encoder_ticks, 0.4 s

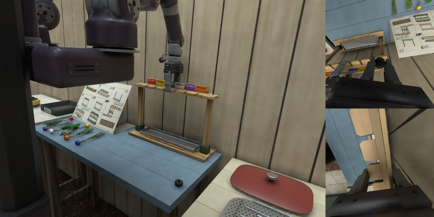R joints -15 68 -17 88 1 43 104, 537 -61 1114, -3 1 -100, 100 0 -3, 61. L joints -7 23 2 131 1 5 -16, 434 143 1213, 32 -4 -95, 37 93 8, 28. Torso joints 962. Base. Camera -296 -601 1277, 79 56 -26, 59 -81 5
1881,2817,1857,3048,2060,2533,3233,61,1969,2315,2068,3541,2057,2101,1863,28,962,0,0,2048

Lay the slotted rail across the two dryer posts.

1881,2819,1857,3044,2060,2536,3238,74,1970,2329,2064,3521,2064,2116,1909,18,961,0,0,2048
